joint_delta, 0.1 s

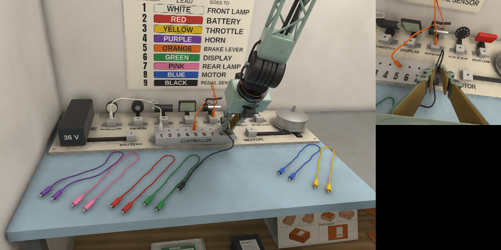R joints -42 51 117 -123 28 162, 733 448 931, 58 0 -81, 0 -100 0, 21. Torso joints 252. Base. Camera -120 771 1414, 86 -17 -49, -16 -99 6

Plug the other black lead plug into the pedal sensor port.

R495480508537483472506 B500500500
